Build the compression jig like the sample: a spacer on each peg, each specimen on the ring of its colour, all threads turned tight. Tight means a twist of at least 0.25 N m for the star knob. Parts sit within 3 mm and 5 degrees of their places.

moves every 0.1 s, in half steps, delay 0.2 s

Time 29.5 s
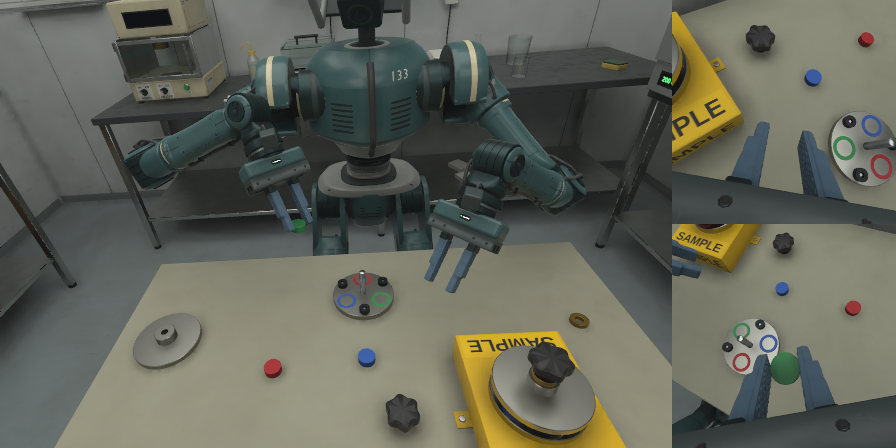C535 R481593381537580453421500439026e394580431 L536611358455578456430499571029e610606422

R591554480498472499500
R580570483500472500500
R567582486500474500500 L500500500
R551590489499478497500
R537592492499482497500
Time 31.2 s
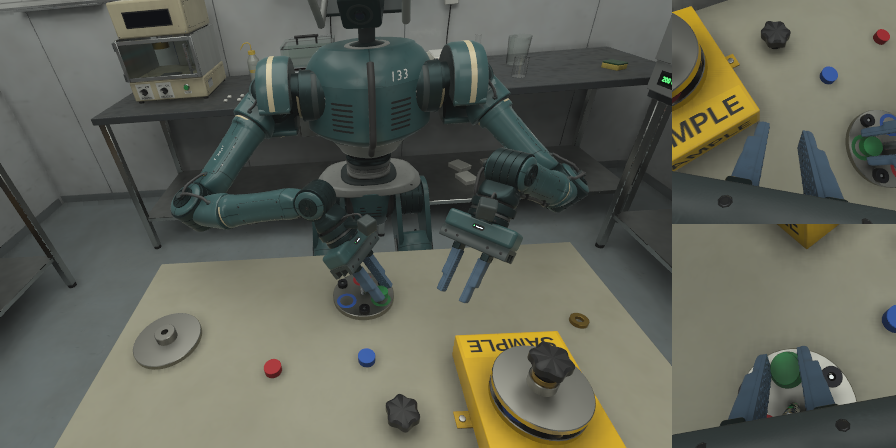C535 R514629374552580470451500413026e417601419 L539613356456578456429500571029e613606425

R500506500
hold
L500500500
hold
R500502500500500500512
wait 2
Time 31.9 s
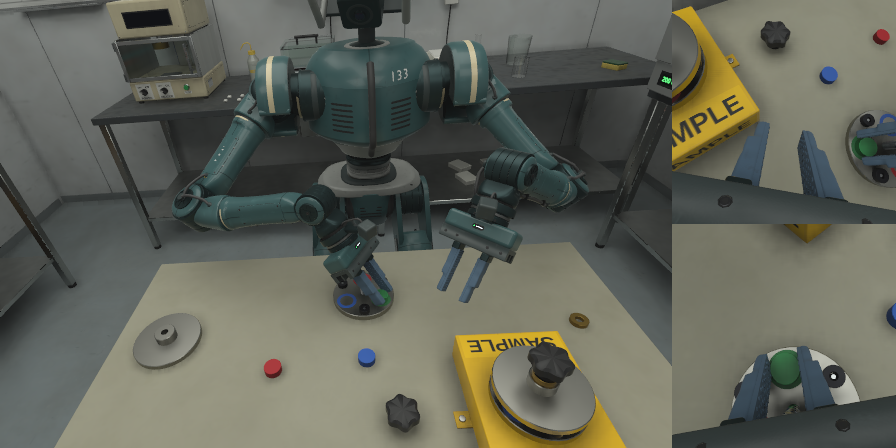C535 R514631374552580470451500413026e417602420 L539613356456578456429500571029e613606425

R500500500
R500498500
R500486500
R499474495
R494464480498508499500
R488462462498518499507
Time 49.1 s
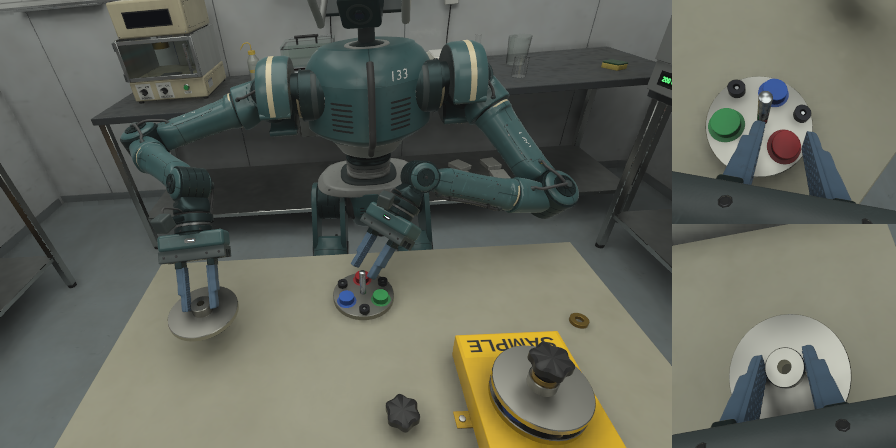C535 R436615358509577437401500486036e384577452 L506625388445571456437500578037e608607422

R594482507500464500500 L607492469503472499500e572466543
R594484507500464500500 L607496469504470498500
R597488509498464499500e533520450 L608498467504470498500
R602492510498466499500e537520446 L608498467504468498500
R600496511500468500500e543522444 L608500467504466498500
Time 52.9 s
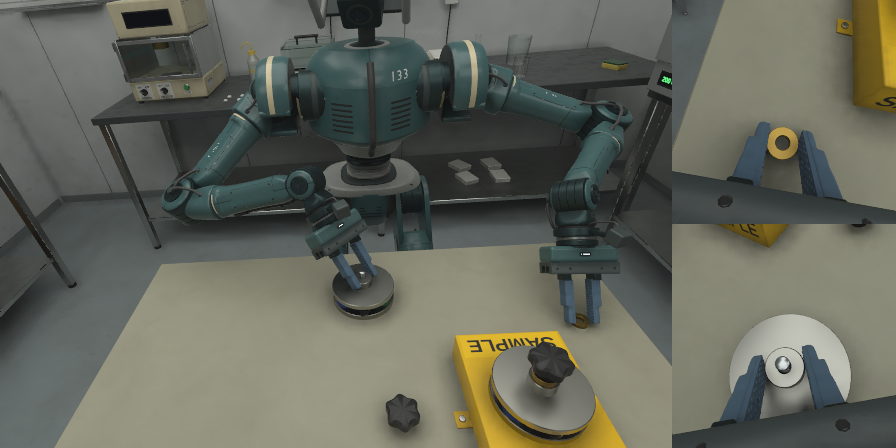C535 R505625379545577455429500429036e410601425 L597634357496577437400500505028e644584452

hold
L499500502
hold
hold
hold
R499496502
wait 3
R500500500500500500510 L493486503
R500500500500500500509 L483470506500504500500
L456454511500512500500
R499500502 L432444515500520500500
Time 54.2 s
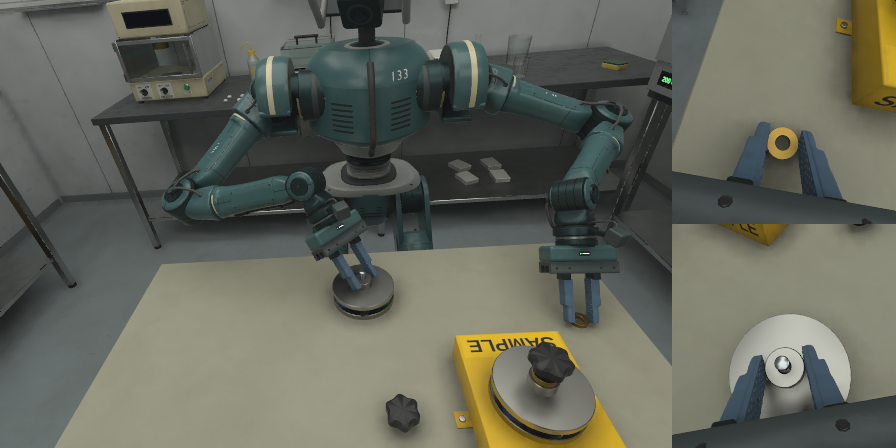C535 R505625379546577455429500429036e410601425 L597633357496577437400500505028e644584452

R499490502 L414438518500526500500
R498478499 L405440522500532500500
R497458486499496502500 L399450524500536500500
R492446470499494502500 L397458524500538500500
R486454445500490500500 L397468524500538500500
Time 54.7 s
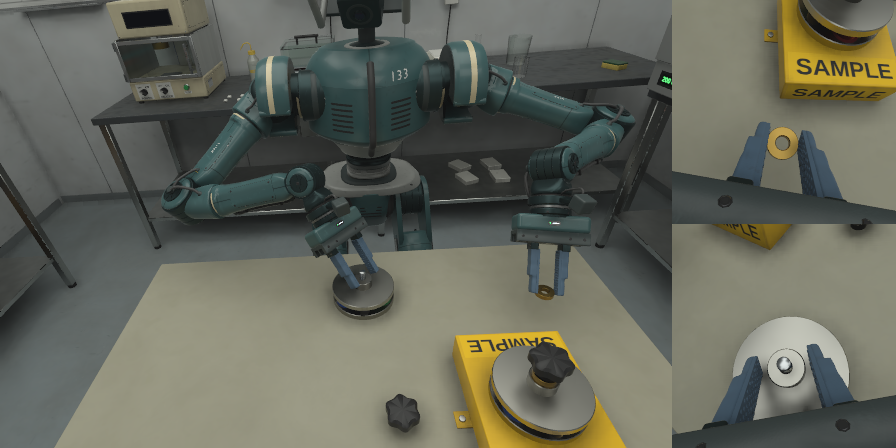C535 R505623379546577455429500429045e410600424 L578618362484577439403500525028e642584446

R479468422502488501500 L397476524500538500500e465516446
R477480409502486501500 L395486523500538500500e460514443
R478486408499484502500 L394492525500538500500
R477492409499484502500 L394498525502538501500
R477496409499486502500 L390500527502538501500
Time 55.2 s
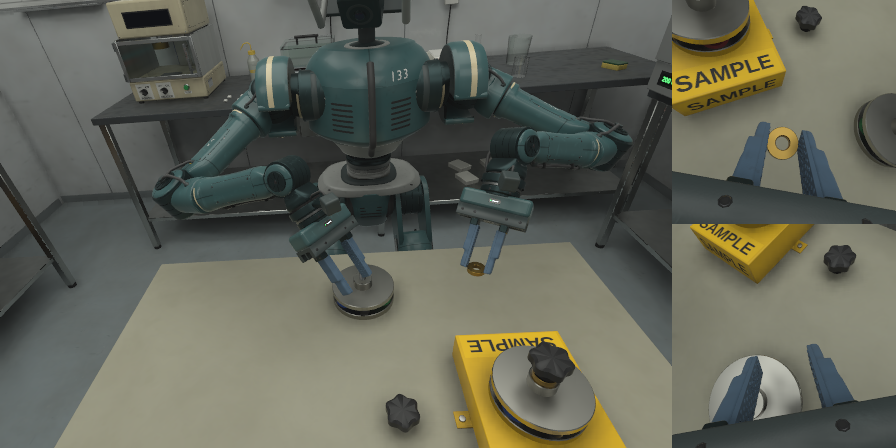C535 R501612362549577460437500422045e411592418 L549610369464578448419501558028e632589432

R478502417499488502500 L390504527500536500500
R481506428500490500500 L390508527499532502500
R485508447500494500500 L397510524499528502500
R492510467 L407512523500524500500
R497506486497500501500 L434516516500514500500
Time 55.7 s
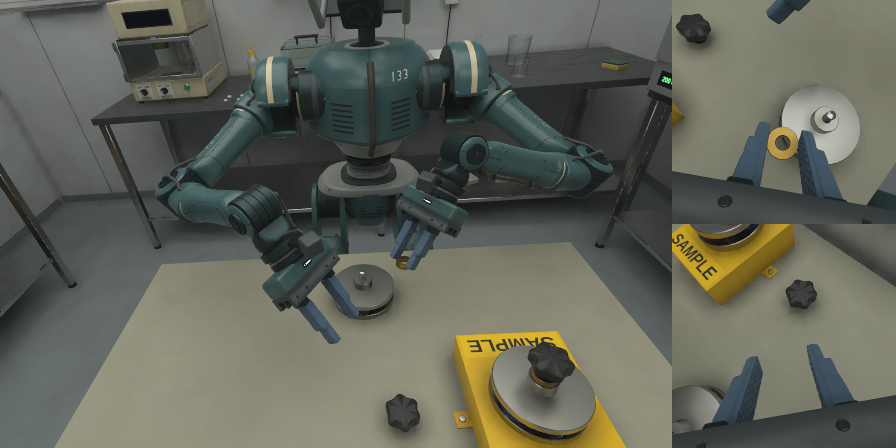C535 R496612339554578468448500415045e417588412 L519611376448578464443500582028e615594417

R498502496 L461516511
L483510506
hold
L501500498500502500500
hold
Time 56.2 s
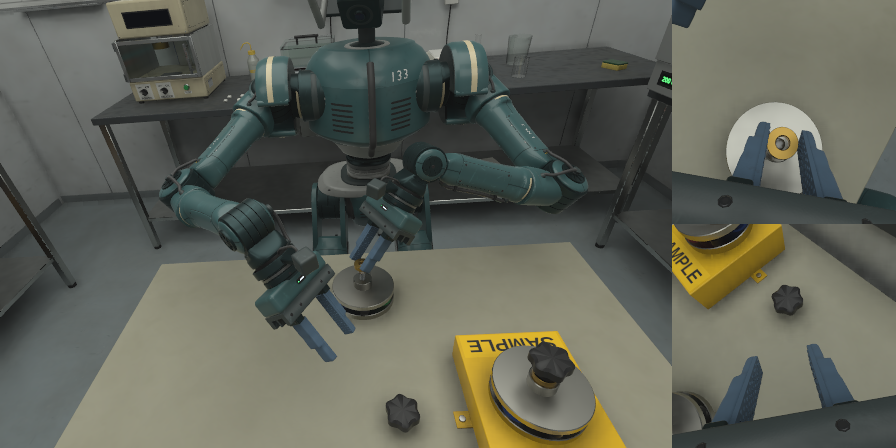C535 R494613335554577468449500414045e419588410 L502615380445578470453501589028e602597411

hold
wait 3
R501500498 L503500499
hold
hold
hold
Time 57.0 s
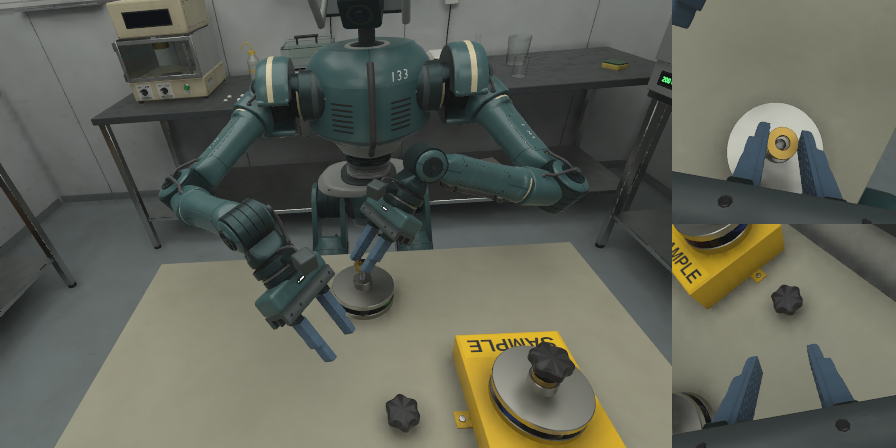C535 R494613335554577467449500414045e419588410 L503615380444578471454501589028e603597411

L498510499
L497520501
L499524502
L500522500
L500520500
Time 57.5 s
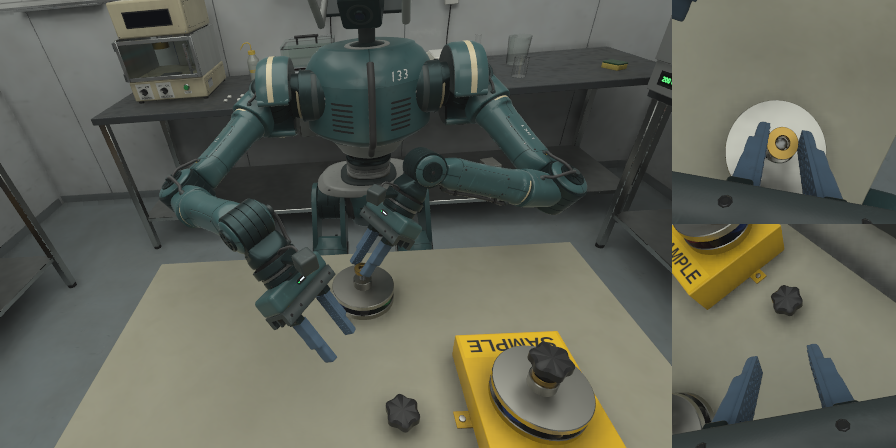C535 R494613335554577467449500414045e419588410 L502618380444578471454500589028e603598412

L500516500
L500510500
hold
hold
R505502496500504500519 L500500500500500500511
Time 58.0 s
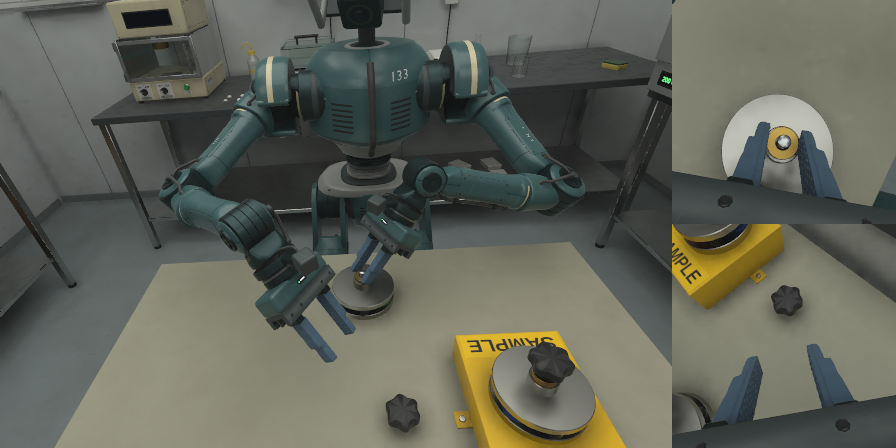C535 R494613335554577467449500414045e419588410 L502622380444578471454501589028e603601413

R510502492500510500500
R517504487498518499500
R522506483497526498500 L500498500
R523508481497530498500 L500488500
R521506480497532498500 L504474500
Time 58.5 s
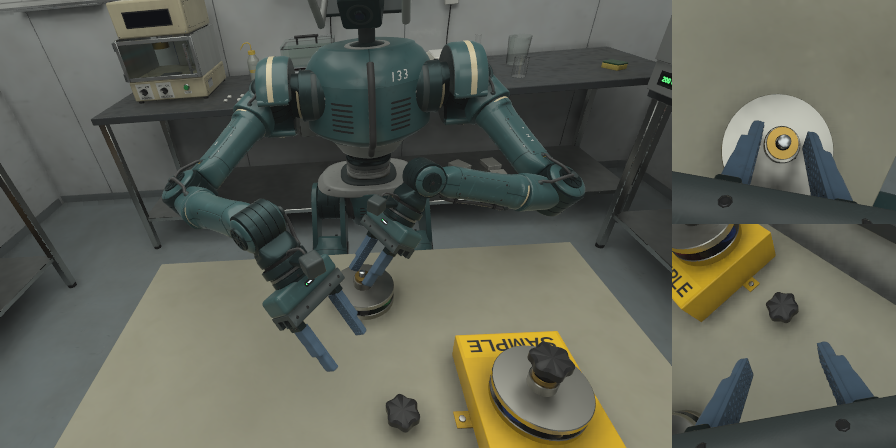C535 R497614332551577461440499420064e421588409 L503622380444578471454501589039e603601413

R521506480498534496500 L526464499
R521506480498534496500 L553460497
R520506482497534498500 L575466496502498501500
R519506484495536497500 L587474494
R519506484495536497500 L594486496500498500500
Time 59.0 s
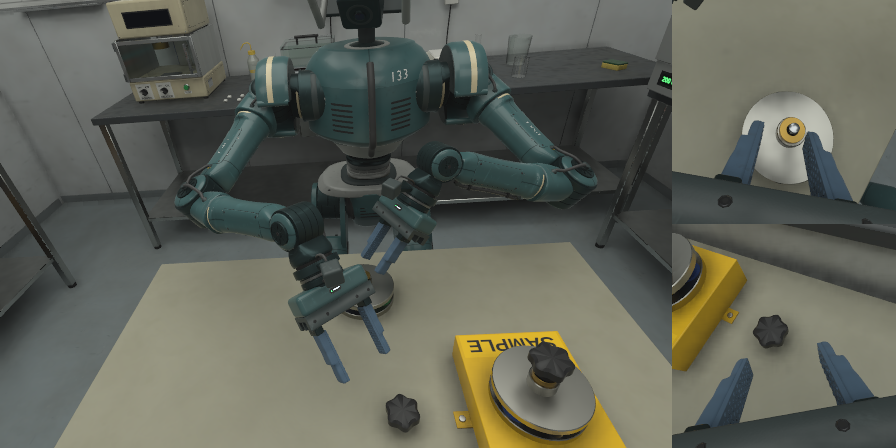C535 R503616327537575445418499443064e427590407 L511614379444578471454500589039e608597414

R519508484497534498500 L594496496
R520508482497534498500 L586506493
R523508481497534498500 L576510494e558474556
R523510481498532496500e549490485 L556510496
R520510482498528496500e541480483 L534508497500498500500
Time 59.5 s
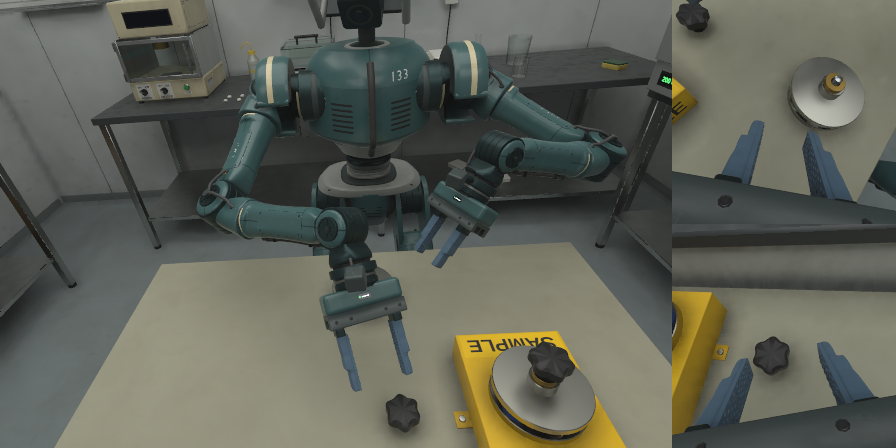C535 R509618322518572433404499473064e439593404 L535612378444578470453500588039e628591427

R514506485498522499500e531482488 L515504498
R511504490498514499500e524486491 L504500500
hold
R503502499
hold
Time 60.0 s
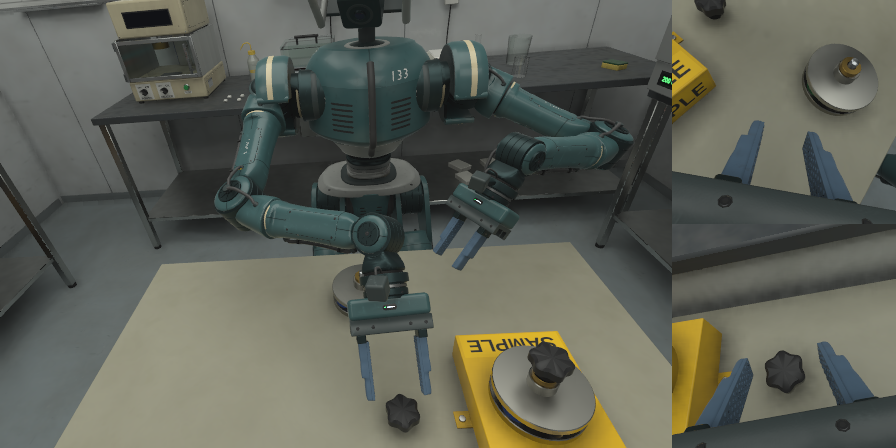C535 R513620318504571429400500494064e449589400 L542613378445578470452500588039e634588434

hold
R502512497e503492495
R506526494502502501500e506486494
R506540494e509486493
R507550497500502500500e508496498
R501540498e504502500
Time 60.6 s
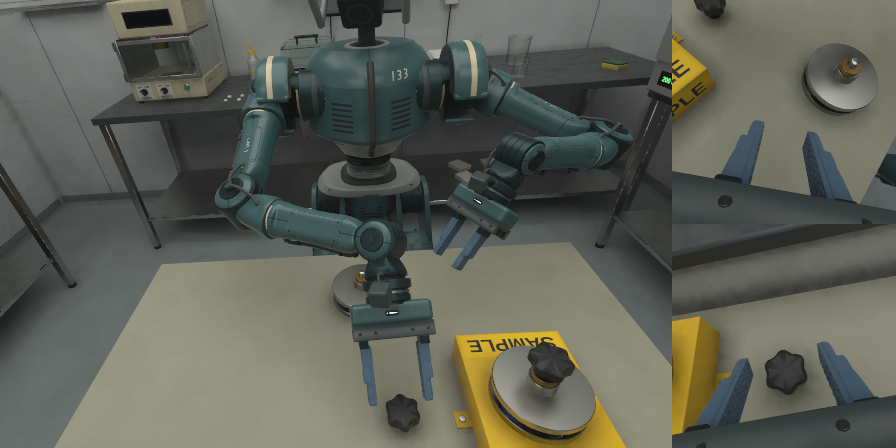C535 R514623317504571430400500495064e450588400 L542613378445578470452500588039e634588434

R500524500e503500499
R500510500
R500504500
hold
R500500500500500500472
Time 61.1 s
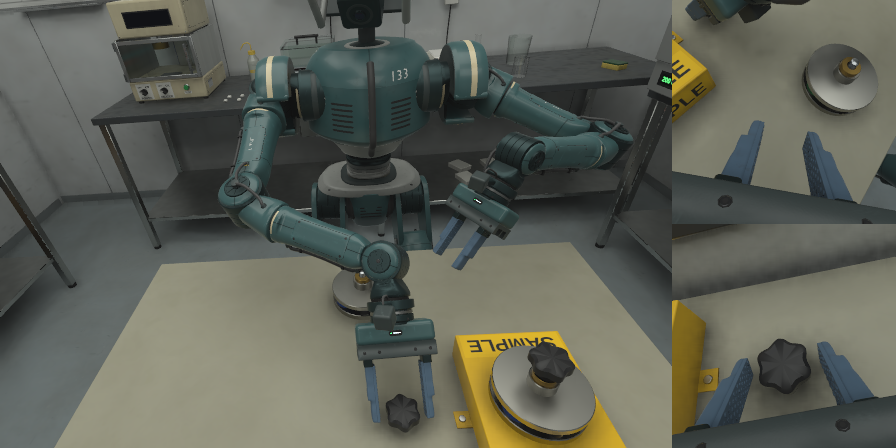C535 R515632317503571429400500496064e452587399 L542613378445578470452500588039e634588434

hold
hold
hold
hold
hold
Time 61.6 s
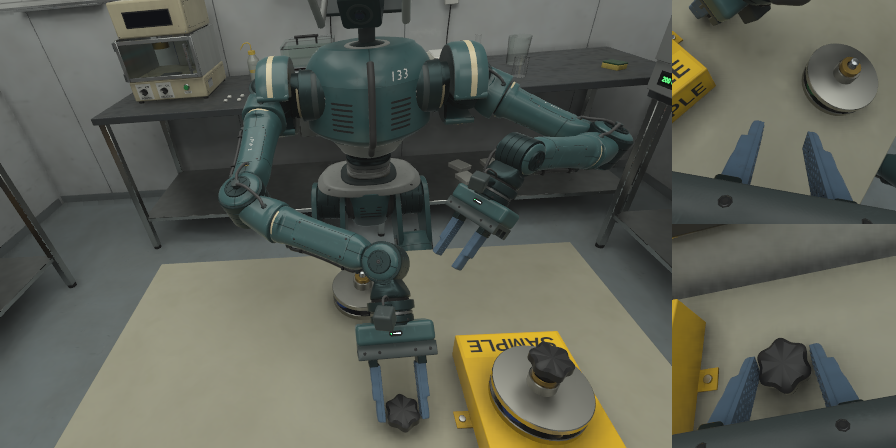C535 R515632317503571429400500496045e452587399 L542613378445578470452500588039e634588434

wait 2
R498486503500500500490
R497472512
R493454531500498500500 L500500500
R492442551500494500500
R489436566500490500500
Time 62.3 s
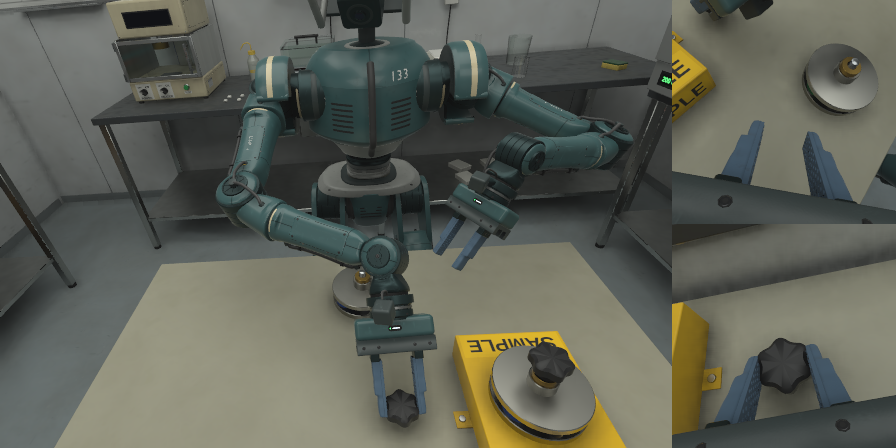C535 R514629318503571429400500496042e450586399 L542613378445578470452500588039e634588434

R487436576500490500500
R485448587502488501500
R485460594502488501500
R484474600503488499500e449490516
R484488600502486501500
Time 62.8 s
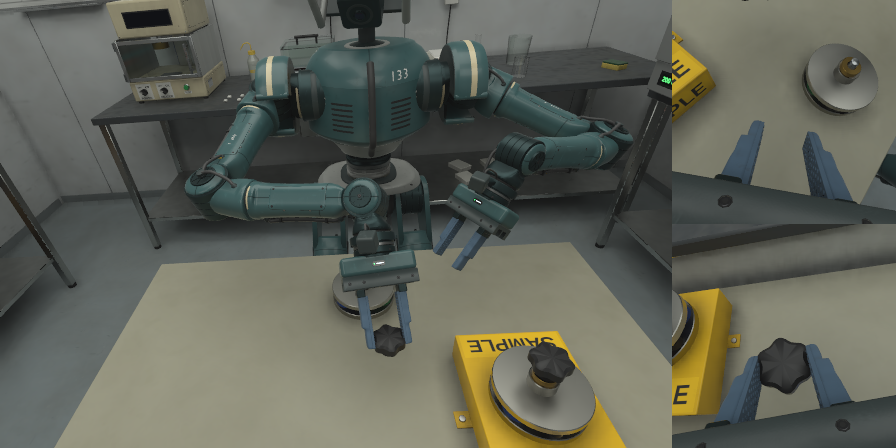C535 R511613337509570430401500487042e435582401 L542613378445578470452500588039e634588434

R482498604500486500500
R483506602501488498500
R484512596503490499500
R486514582502492501500
R489516561
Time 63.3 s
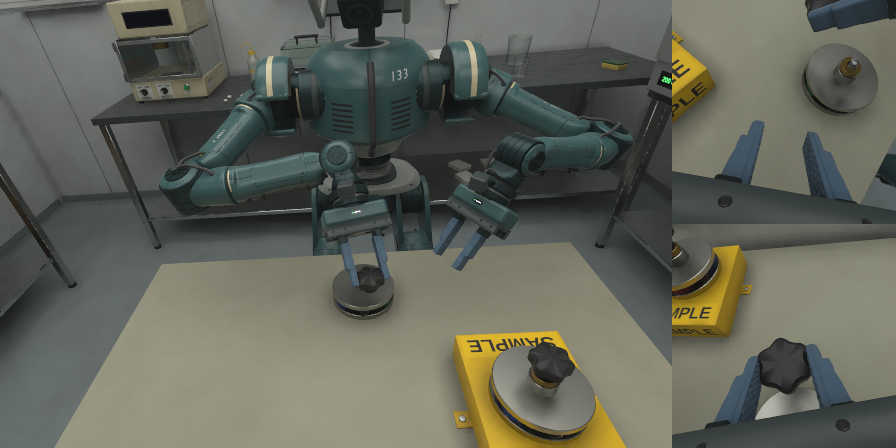C535 R506609367519570432404500474042e421583408 L542613378445578470452500588039e634588434

R493514538500498500500
R499508518
hold
hold
R500500500
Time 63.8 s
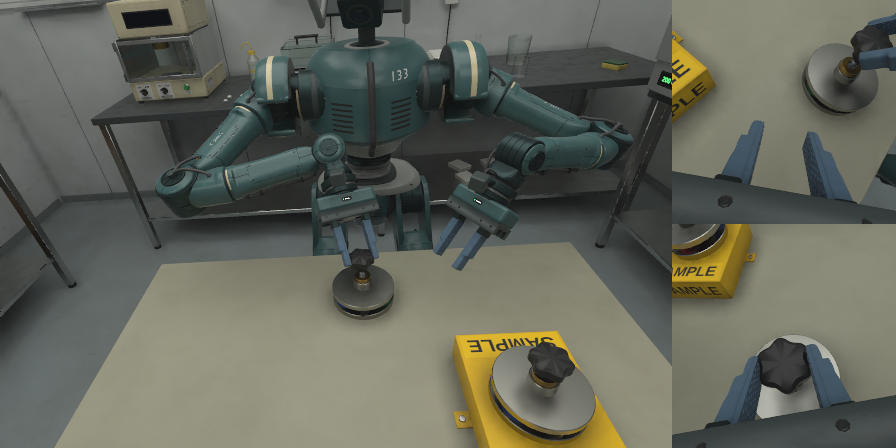C535 R504612379521570432404500471042e418586410 L542613378445578470452500588039e634588434

hold
R500506500e503496499
R502512501
R502514501
R500512500
hold
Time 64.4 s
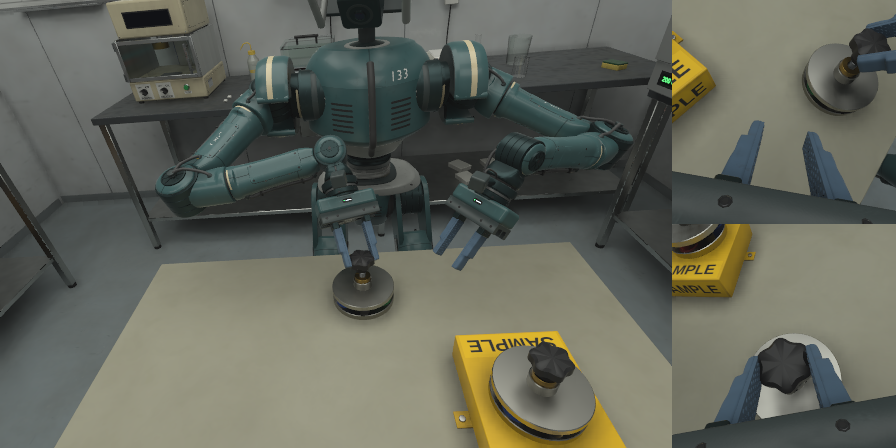C535 R504613379521570432404500471042e418586410 L542613378445578470452500588039e634588434

hold
hold
R499500502501516498500
R497500501501532498500e541500475
R497500501501536498500e546486470
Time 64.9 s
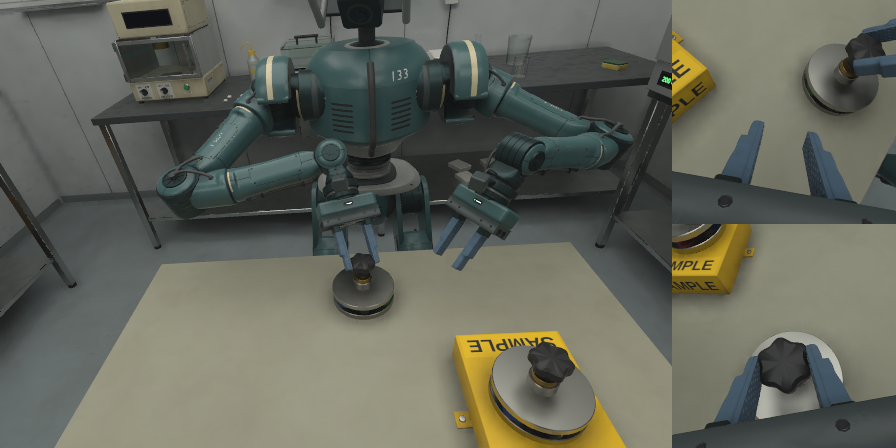C535 R504615379521571432404499470042e419586410 L542613378445578470452500588039e634588434

R497502501501536498500e547482472
R497502501499536497500e548482475
R497502498499534497520e543484479
R498502499499522497500
R498502499
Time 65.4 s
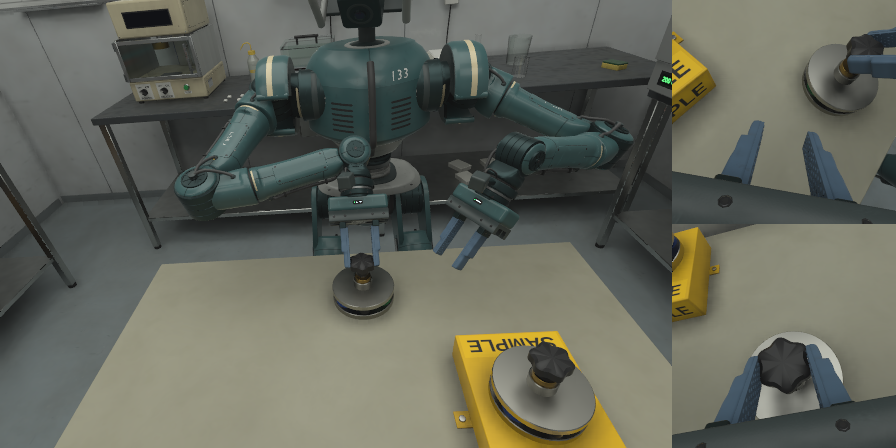C535 R504615379498571429400499502042e432583403 L542613378445578470452500588039e634587434

hold
hold
hold
hold
hold
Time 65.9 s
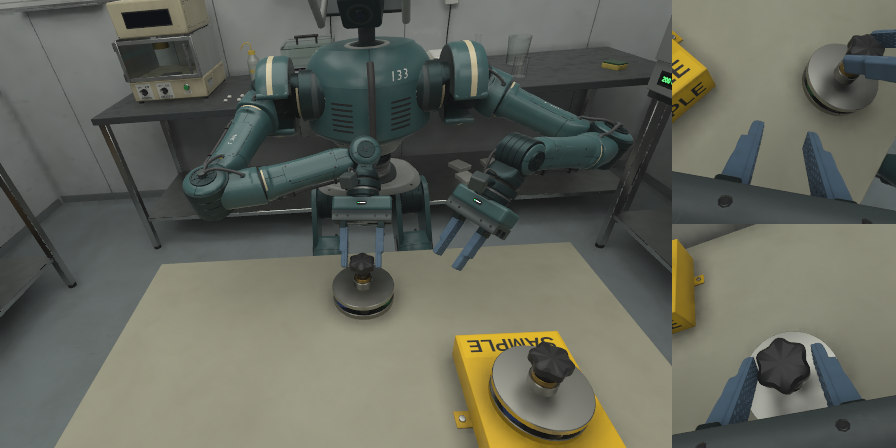C535 R504615379491570430401500512056e435582401 L542613378445578470452500588039e634588434

hold
R500498500505500499500e497490498
R500500500513500498500e498480496
R500500500522500499500e491472495
R500502500530500497500e489466496
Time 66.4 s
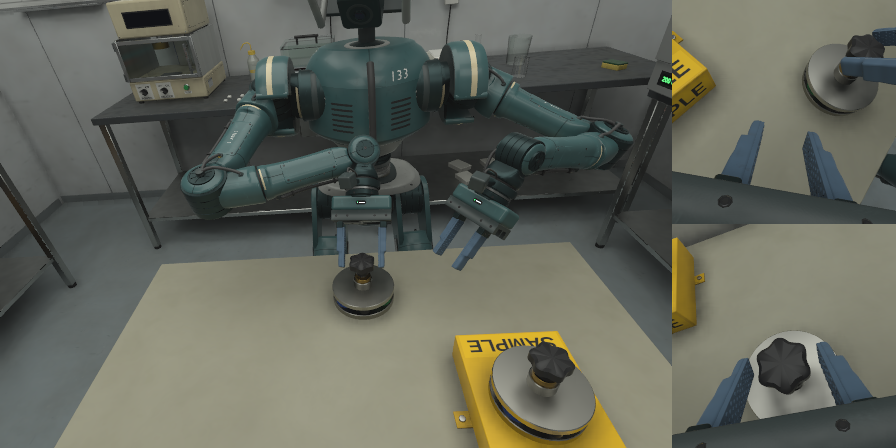C535 R504615379492572432401501512062e435582401 L542613378445578470452500588039e634588434

R499500502535500496500e486458496
R499500502537500497500e486454496
R499502502537500497500
R501502503538500495500
R501502503538502495500
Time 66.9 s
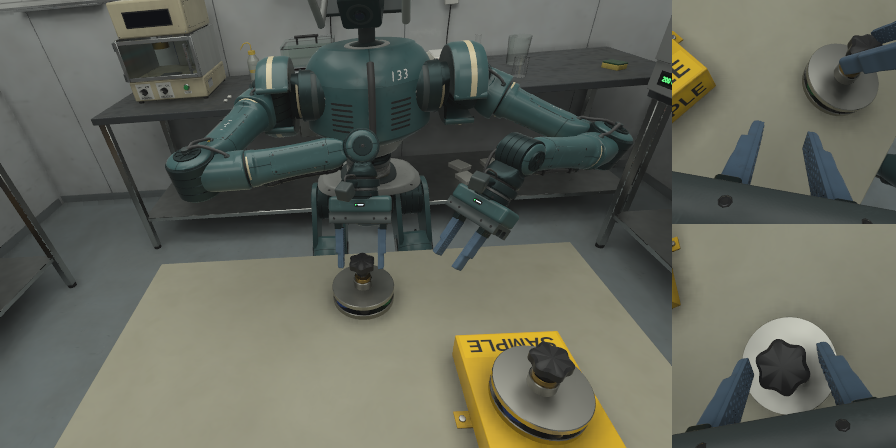C535 R504615379494590456401500512062e432572400 L542613378445578470452500588039e634588434

R499504502535502496500
R501504503534500495500
R501504503533500496500
R501502503524500498500
R501502503514492499500
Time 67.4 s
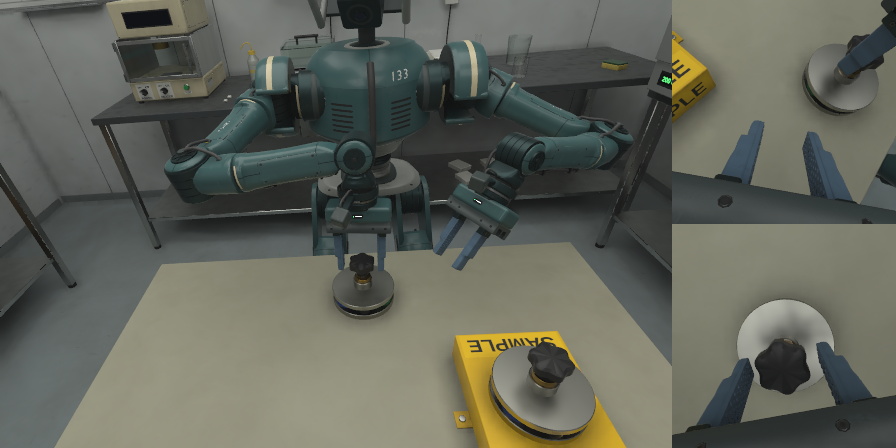C535 R504616380499600490401501512062e431573400 L542613378445578470452500588039e634588434

R500502500507458500500
R500502500502420501500
R498500499499404502500
R500498500499400502500
R500500500500402500500
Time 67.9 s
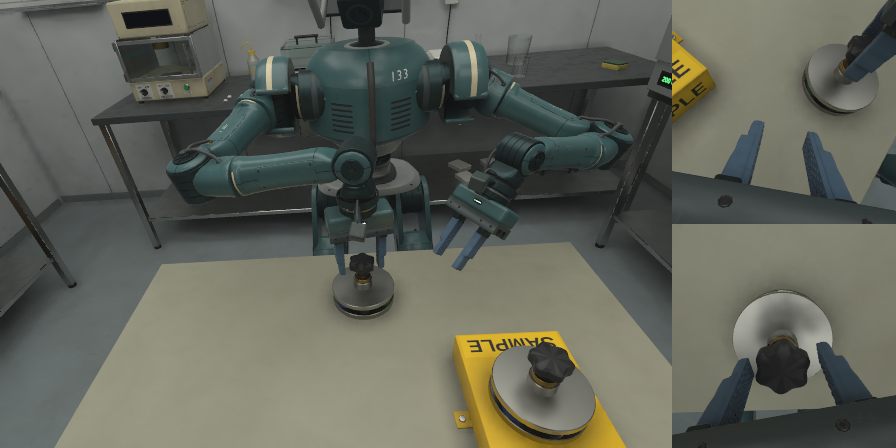C535 R504616380500600500404500471062e432573400 L542613378445578470452500588039e634588434

R500502500500400500500
R500500500499400502500
R500498500499400502500
R500500500502402501500
R498500499502402501500
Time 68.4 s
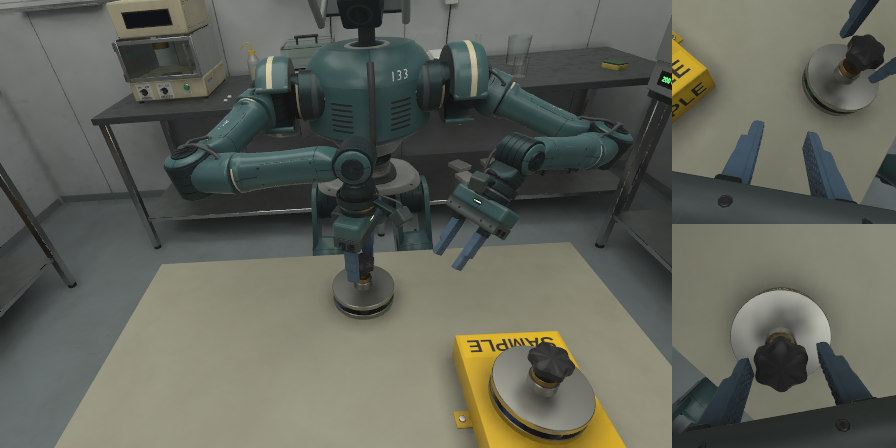C535 R504616380500600500468500405062e432571400 L542613378445578470452500588039e634588434

R500500500499400502500
R500500500499402502500
R500500500500400500500
R500500500502400501500
R500500500501400503500
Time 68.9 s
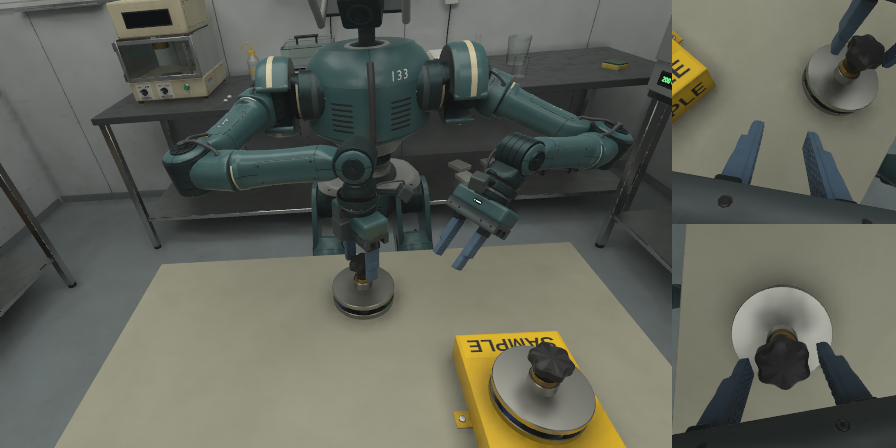C535 R504616380500600500558500419062e432569400 L542613378445578470452500588039e634588434

R500500500499400502500
R500500500500400500500
R500500500500400500500
R500500500500402500500
R500500500501400503500
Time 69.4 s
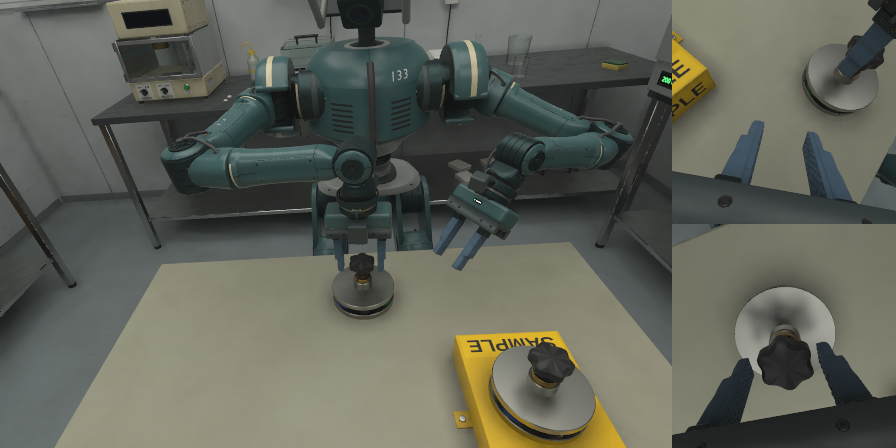C535 R504616380500600500600500509062e431567400 L542613378445578470452500588039e634588434

R500500500501400503500
R500500500500406500500
R500500500500444500500
R500500500500480500500
hold
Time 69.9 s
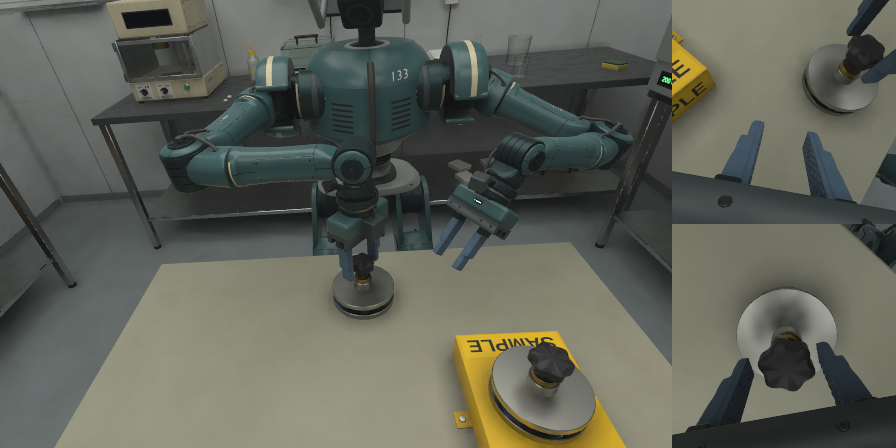C535 R504616380500600500563500578062e431567400 L542613378445578470452500588039e634588434

hold
R502500501
R503500502499502502473
hold
R502500501500500500500
R500500500
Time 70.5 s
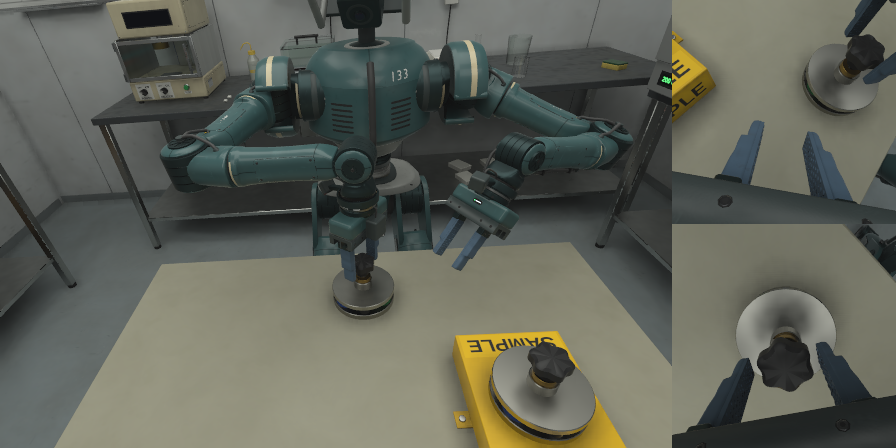C535 R504616381500600500561500580057e431566399 L542613378445578470452500588039e634588434

hold
hold
hold
R500500500500500500490
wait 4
R500500500501544498500
R500500500501588498500
R500500500499602497500
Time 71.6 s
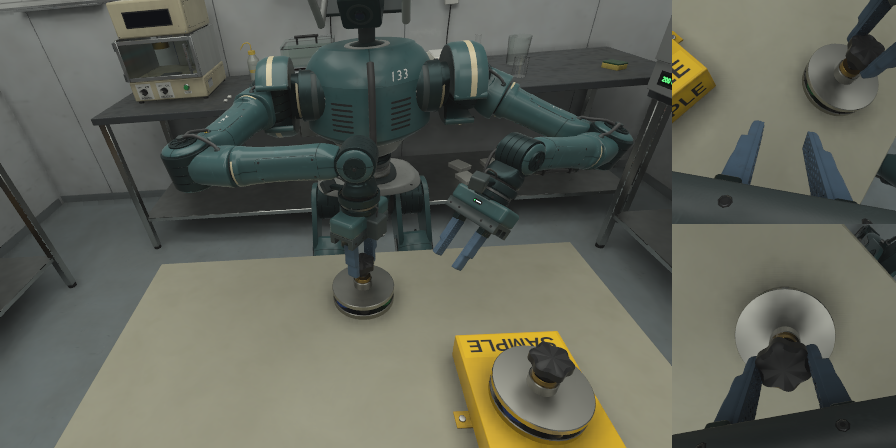C535 R504616381500600500561501580042e432566399 L542613378445578470452500588039e634588434

R500500500499602497500
R500500500498604496500
R500500500498604496500
R501500498498604496500
R501500498496606495500
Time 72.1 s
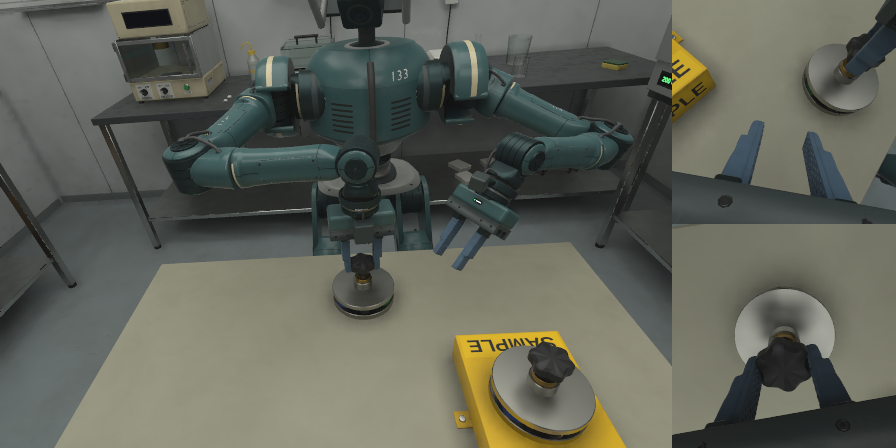C535 R504616381499600500600501500042e432568399 L542613378445578470452500588039e634588434

R501500498496606495500
R501500498496604495500
R501500498495602497500
R501500498493604496500
R501500498493604496500
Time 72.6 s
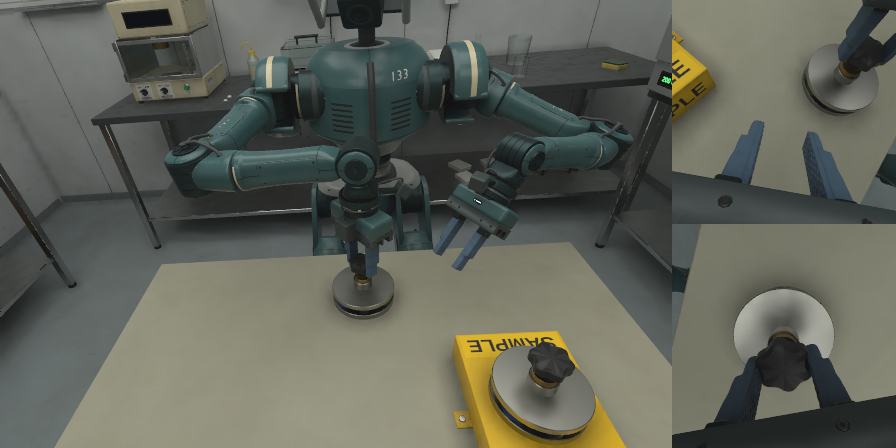C535 R504616381499600501554502416042e432569399 L542613378445578470452500588039e634588434

R501500498494606499500
R501500498494606499500e500498500
R501500498494602499500
R501500498496604500500
R501500498496606500500
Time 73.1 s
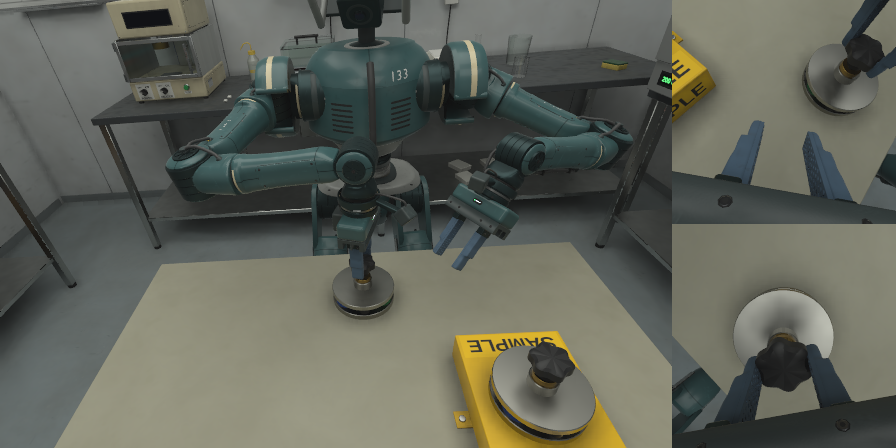C535 R504616381500600501459501409042e432571400 L542613378445578470452500588039e634588434

R501500498497604501500
R501500498497604501500
R501500498497604501500
R501500498497604501500
R501500498497604501500
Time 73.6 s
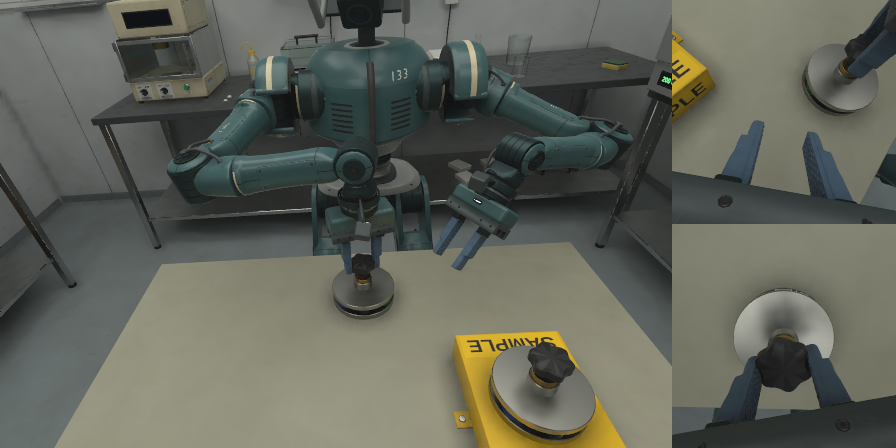C535 R504617381500600501401500484042e432573400 L542613378445578470452500588039e634588434

R501500498498604499500e498492499
R501500498498604499500e497482498
R501500498498604499500
R501500498497604498500
R501500498497596498500
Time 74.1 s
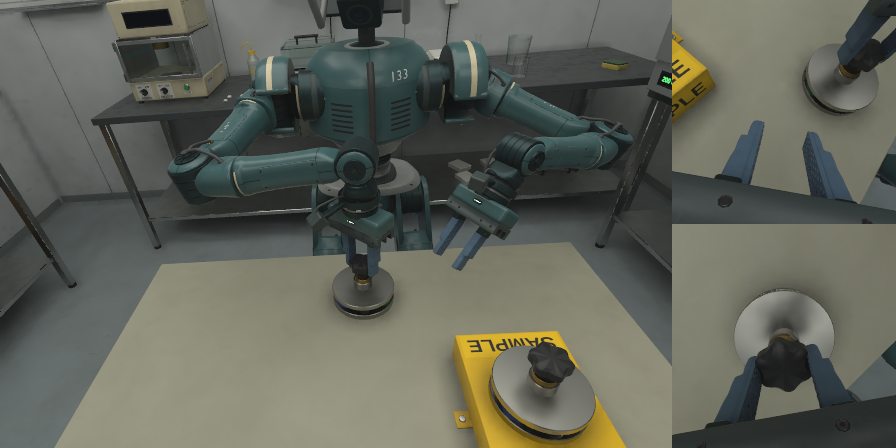C535 R504617381499600501433499574042e433572400 L542613378445578470452500588039e634588434

R501500498496560500500
hold
hold
hold
R501500498497496501516
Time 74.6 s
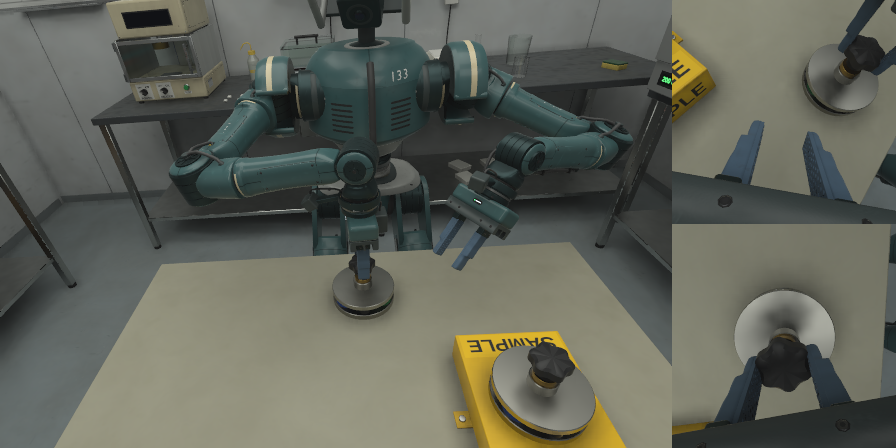C535 R504617381499600501493499600042e433574400 L542613378445578470452500588039e634588434

R501500498497488501500
R500500500498458499500
R499500502498426499500
R498500499498414499500
R500500500500412500500
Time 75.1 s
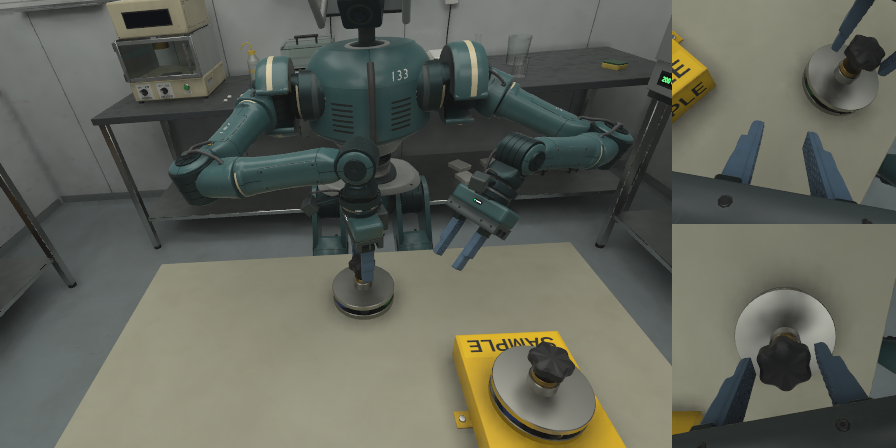C535 R505617381500600500463500593058e432573400 L542613378445578470452500588039e634588434

R500500500500412500500
R500500500500418500477
R500500500500452500500
R500500500500492500500
R500500500500514500500
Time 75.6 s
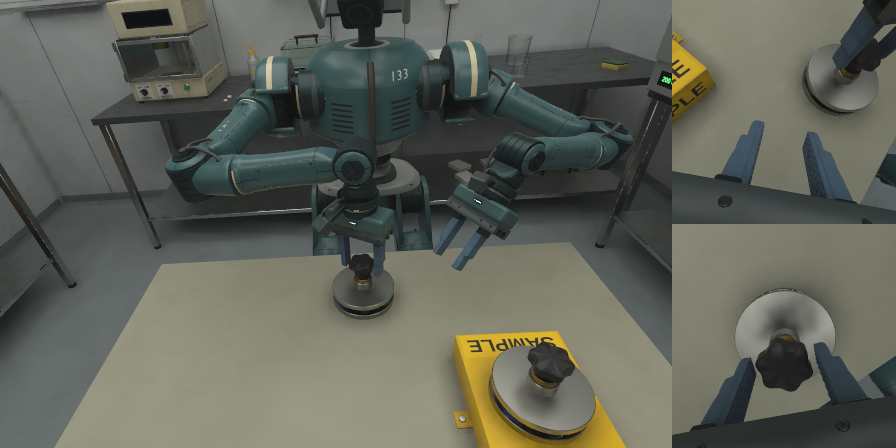C535 R504617381501600500412500547053e432572400 L542613378445578470452500588039e634588434

R500500500500524500500
R500502500500530500500
R500502500500530500500
R500502500500528500490
R500502500500526500500
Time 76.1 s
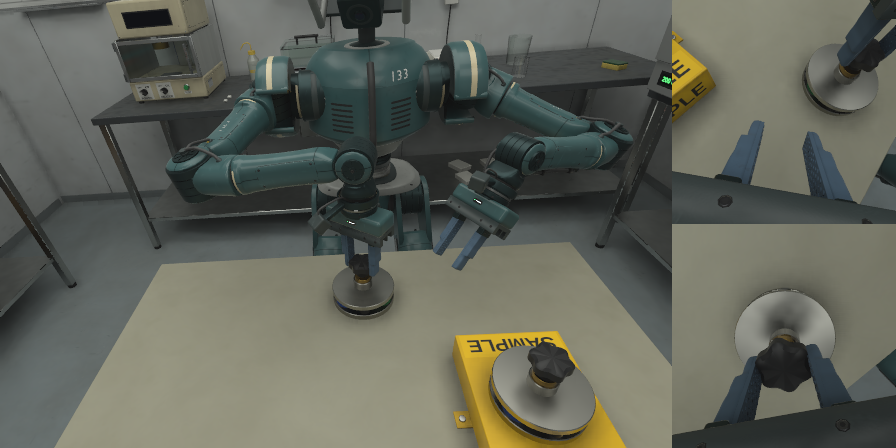C535 R504617381500600500421500562043e432572400 L542613378445578470452500588039e634588434

R500502500500516500500
hold
hold
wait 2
R500502500500512500500
R500502500500524500500
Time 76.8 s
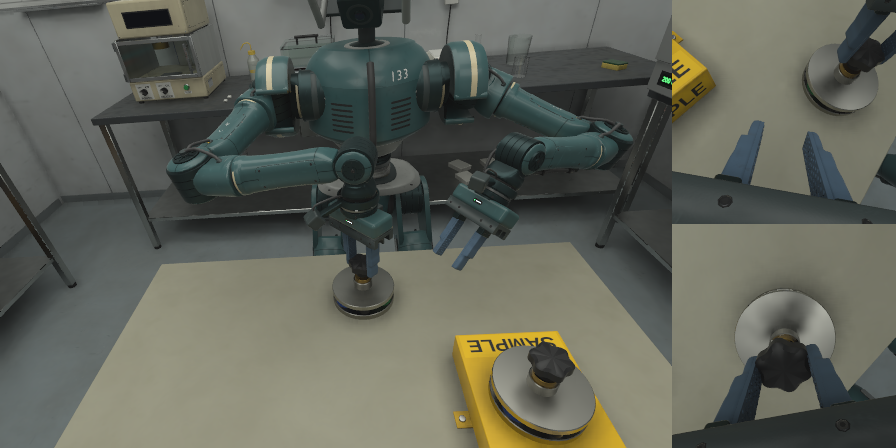C535 R504617381500600500432500573043e432573400 L542613378445578470452500588039e634588434

R500502500500528500500
R500502500500526500500
R501502498500518500500
hold
hold
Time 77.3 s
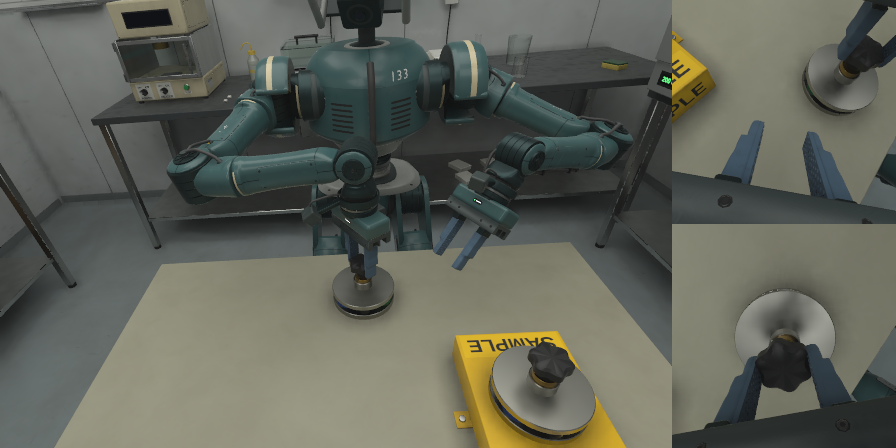C535 R504617381500600500447500585043e432573400 L542613378445578470452500588039e634588434

R500502500500496500515
R500500500500486500500
R500500500500450500500
R501498498500414500500
R500500500500398500500
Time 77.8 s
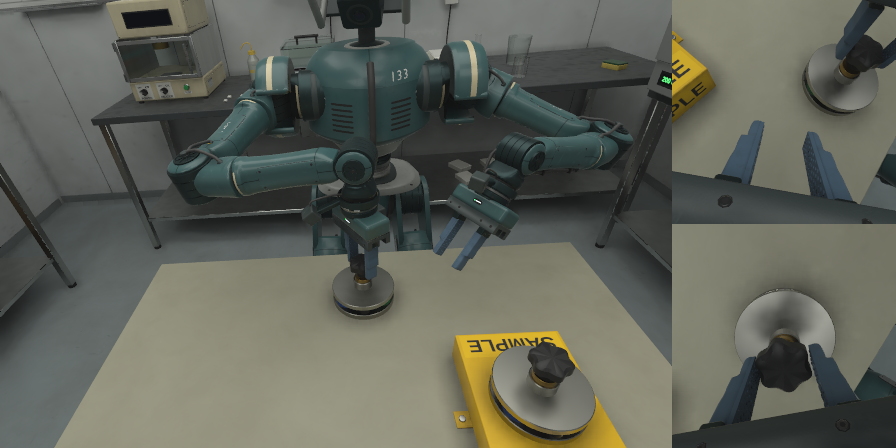C535 R504617381500600500445500584052e432573400 L542613378445578470452500588039e634588434

R500500500500394500500
R500500500500394500500
R500500500499396502500
R500500500499396502500
R500500500500394500500
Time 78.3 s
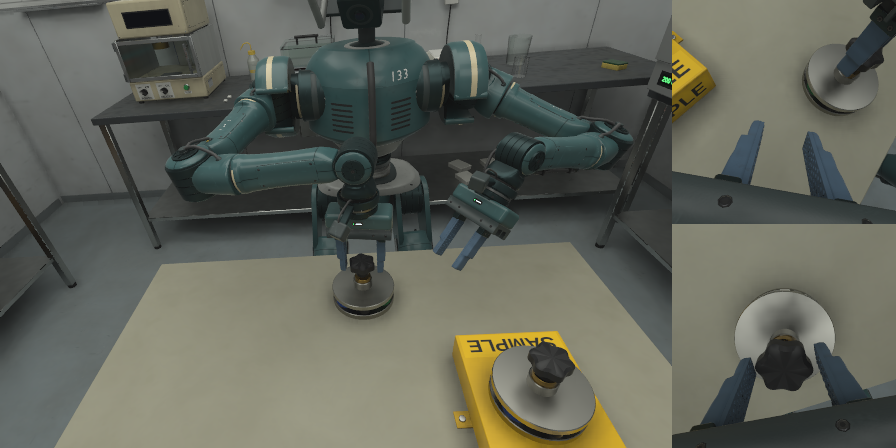C535 R504617381501600501400501507058e432571400 L542613378445578470452500588039e634588434

R500500500500396500500
R500500500500398500500
R500500500500394500500
R500500500499394502500
R500500500499396502500
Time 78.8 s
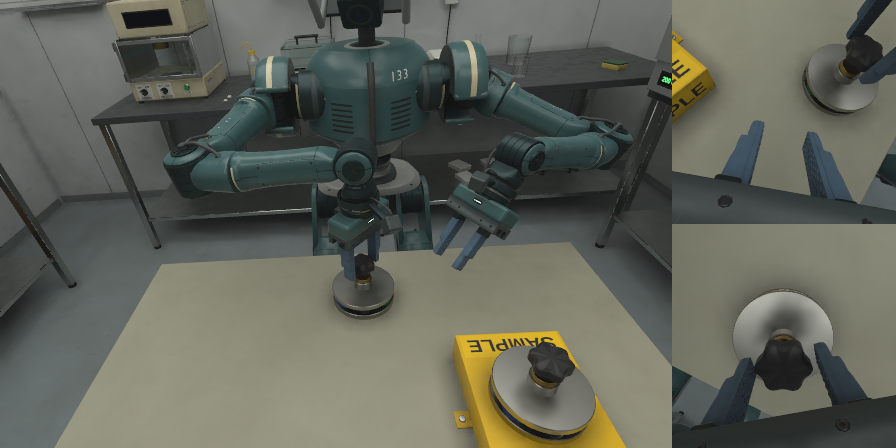C535 R504617381500600501440501420058e432570400 L542613378445578470452500588039e634588434

R500500500502396501500
R500500500502396501500
R500500500500396500500
R500500500500396500500
R500500500499396502500
